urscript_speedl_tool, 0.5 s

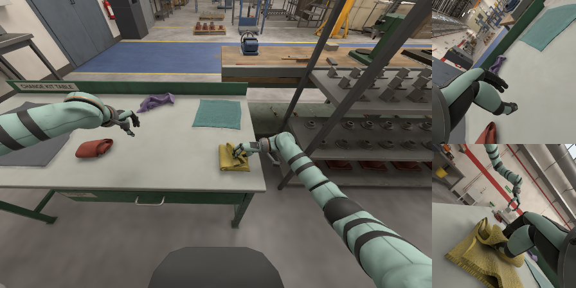R 82 510 370, -63 78 0, -78 -63 0, 1, tips 11 24 103, 18 37 104, 3 38 106. L -317 386 409, 0 100 9, 0 9 -100, 36, tips 13 -15 105, 17 -64 106, 3 -63 105. Base. Head 0 42. Camera 752, 0 76 65, 100 0 0

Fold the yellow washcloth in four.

speedl(in_tool([0.000, 0.000, -0.006, 0.14, 0.00, 0.00]), a=5) # right
rq_move(206) # right
set_thumb([-0.009, -0.077, 0.037]) # right
set_index([0.009, 0.083, 0.035]) # right
set_middle([-0.004, 0.065, 0.018]) # right
speedl(in_tool([0.000, 0.000, 0.000, 0.00, 0.00, 0.00]), a=5) # left
rq_move(142) # left
set_thumb([0.000, 0.000, 0.000]) # left
set_index([0.000, 0.000, 0.000]) # left
set_middle([0.000, 0.000, 0.000]) # left
set_base([0.000, 0.000, 0.000])
set_head([0.00, 0.00])
